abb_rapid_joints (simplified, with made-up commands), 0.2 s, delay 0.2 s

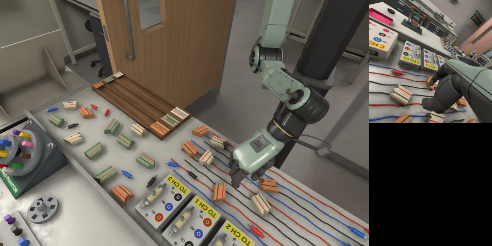R joints -117 5 103 -33 -91 60, -48 473 72, -1 0 -100, 61 79 -1, 25, tips 20 25 148, 20 87 150, 8 53 90, -13 48 80. Torso joints 817. Base. Camera -35 851 637, 32 -62 -72, -87 -49 3
MoveAbsJ [-117.4,5.2,103.2,-32.8,-90.8,59.7], v10, fine, tool0;
g_MoveTo 25.2;
Set_thumb [19.6,25.4,148.4];
Set_index [20.0,87.0,149.9];
Set_middle [7.9,52.5,89.5];
Set_ring [-13.4,48.4,79.8];
Set_torso [816.7];
Set_base [0.0,0.0,0.0];

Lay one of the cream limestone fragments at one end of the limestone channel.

MoveAbsJ [-116.7,4.9,103.8,-32.3,-90.5,59.1], v200, fine, tool0;
g_MoveTo 25.3;
Set_thumb [19.8,25.4,148.4];
Set_index [20.1,87.5,149.3];
Set_middle [7.8,52.6,89.6];
Set_ring [-13.4,49.1,80.0];
Set_base [-58.4,0.1,-0.1];
